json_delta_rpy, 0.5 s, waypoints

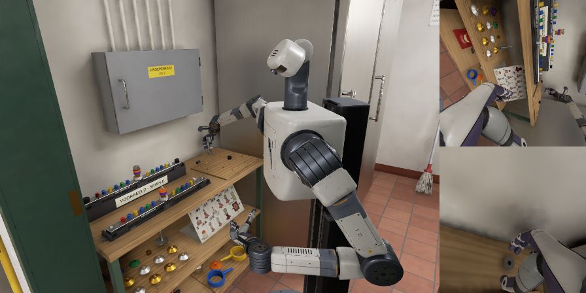R 334 -852 53, -1 0 -100, 43 -90 -1, 50, tips 15 14 124, 24 79 125, 6 79 125, -10 40 67, -21 39 60. L 215 -46 53, -29 -92 26, -64 38 66, 96, tips 15 12 123, 21 -106 124, 4 -106 125, -13 -107 122, -28 -104 102. Base. Camera 330 808 662, -4 -94 -34, -100 6 -4

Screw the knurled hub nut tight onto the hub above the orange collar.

{"right": {"position": {"x": -5.9, "y": -18.7, "z": -10.3}, "rotation": {"roll": -0.6, "pitch": -0.2, "yaw": 0.4}, "thumb": {"thumb_x": 0.0, "thumb_y": -0.1, "thumb_z": 0.0}, "index": {"index_x": 0.0, "index_y": -0.2, "index_z": 0.0}, "middle": {"middle_x": 0.0, "middle_y": 0.5, "middle_z": -0.1}, "ring": {"ring_x": -0.2, "ring_y": 0.0, "ring_z": -0.7}, "little": {"little_x": 0.2, "little_y": 0.0, "little_z": 0.1}}, "left": {"position": {"x": 0.1, "y": 0.2, "z": 0.1}}}
